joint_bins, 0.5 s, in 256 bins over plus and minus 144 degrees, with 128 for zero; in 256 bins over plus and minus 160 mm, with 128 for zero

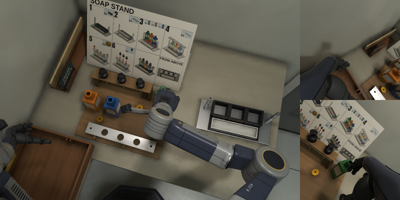R joints 34 60 -94 104 24 -86 80, 486 -87 162, 0 1 -100, 99 -16 0, 59, tips 15 10 125, 24 84 125, 6 84 125, -10 40 66, -21 39 60. L joints 39 -8 6 134 22 -98 44, 340 303 197, 36 -56 -75, -44 -81 39, 96, tips 15 12 123, 21 -106 124, 4 -106 125, -13 -107 122, -28 -104 102. Torso joints 669. Base. Camera 173 -94 1072, 35 5 -94, 11 -99 -1

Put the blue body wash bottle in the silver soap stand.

105 131 137 115 130 122 134 156 128 128 128 128 128 128 128 128 128 128 128 128 128 128 128 128 128 128 128 128 128 128 255 128 128 128 128 128 128 128 128 128 128 128 128 128 128 128 128 128 128 128
